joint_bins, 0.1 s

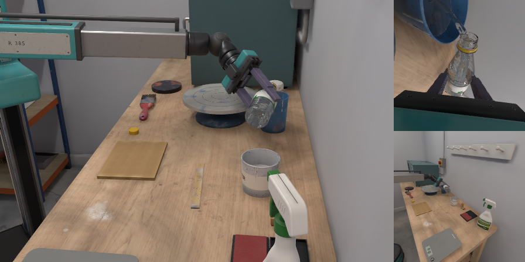R joints -57 86 283 -61 -65 154, 720 648 129, 88 -10 -46, 47 24 85, 60. Torso joints 672. Camera 1464 -141 572, -73 53 -43, 60 80 -3

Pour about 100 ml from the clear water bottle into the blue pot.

129 128 126 132 130 129 109 128
